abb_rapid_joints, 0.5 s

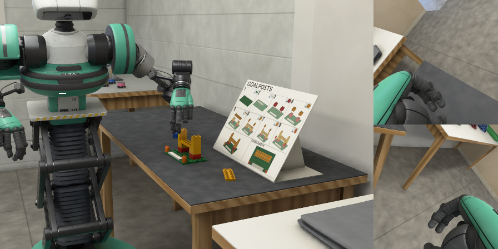R joints 58 75 -56 125 65 -56 21, 471 -215 127, -1 -1 -100, 87 50 -1, 22, tips 15 28 124, 24 65 125, 6 65 125, -10 40 66, -21 39 59. L joints -8 48 23 135 61 -81 -2, 404 301 138, 0 0 -100, -92 40 0, 10, tips 15 -34 124, 24 -58 126, 6 -60 125, -10 -40 66, -22 -39 59. Torso joints 208. Base. Camera 1790 -234 499, -90 37 -23, 38 92 0
T_ROB_R: MoveAbsJ [57.9,75.1,-56.3,125.0,65.2,-55.6,20.9], vmax, fine, tool0;
T_ROB_R: g_MoveTo 22.4;
T_ROB_R: Set_thumb [15.3,28.0,123.9];
T_ROB_R: Set_index [23.8,65.4,125.3];
T_ROB_R: Set_middle [6.3,65.5,125.0];
T_ROB_R: Set_ring [-10.0,40.0,65.7];
T_ROB_R: Set_little [-21.3,39.5,59.2];
T_ROB_L: MoveAbsJ [-7.5,47.7,23.4,134.7,60.9,-80.5,-1.6], vmax, fine, tool0;
T_ROB_L: g_MoveTo 9.8;
T_ROB_L: Set_thumb [15.1,-34.2,124.4];
T_ROB_L: Set_index [24.2,-57.8,125.7];
T_ROB_L: Set_middle [6.1,-60.3,125.0];
T_ROB_L: Set_ring [-10.0,-40.1,65.8];
T_ROB_L: Set_little [-21.7,-39.1,59.4];
Set_torso [208.4];
Set_base [0.0,0.0,0.0];

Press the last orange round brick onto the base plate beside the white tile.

T_ROB_R: MoveAbsJ [57.9,75.1,-56.3,125.0,65.1,-55.6,21.0], vmax, fine, tool0;
T_ROB_R: g_MoveTo 22.5;
T_ROB_R: Set_thumb [15.4,27.9,124.0];
T_ROB_R: Set_ring [-10.1,40.2,65.5];
T_ROB_R: Set_little [-21.1,39.7,58.7];
T_ROB_L: MoveAbsJ [-21.0,38.5,28.3,130.7,58.5,-71.6,-16.4], vmax, fine, tool0;
T_ROB_L: g_MoveTo 0.0;
T_ROB_L: Set_thumb [15.2,-42.3,124.4];
T_ROB_L: Set_index [23.2,-50.8,125.7];
T_ROB_L: Set_middle [6.1,-51.5,125.1];
T_ROB_L: Set_ring [-10.1,-40.0,65.5];
T_ROB_L: Set_little [-21.5,-39.2,59.5];
